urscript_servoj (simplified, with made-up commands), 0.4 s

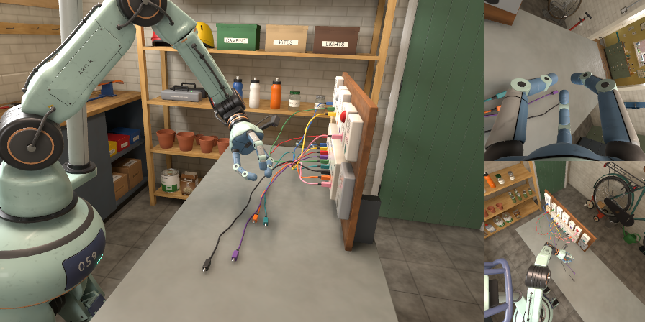R joints -43 30 107 111 -77 28, 464 150 174, 51 -73 -46, -64 -68 36, 25, tips 0 -21 147, 18 10 147, -18 10 146. Torso joints 291. Base. Camera 563 -560 477, -19 91 -36, 98 21 3
servoj([-0.7571, 0.5293, 1.8704, 1.9288, -1.3369, 0.4916])
rq_move(209)
set_thumb([0.000, -0.021, 0.147])
set_index([0.018, 0.010, 0.147])
set_middle([-0.018, 0.010, 0.146])
set_torso([0.291])
set_base([0.000, 0.000, 0.0000])

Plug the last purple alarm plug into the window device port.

servoj([-0.6153, 0.6490, 1.7763, 2.2243, -1.3420, 0.5415])
set_index([0.018, 0.011, 0.147])
set_middle([-0.018, 0.011, 0.147])
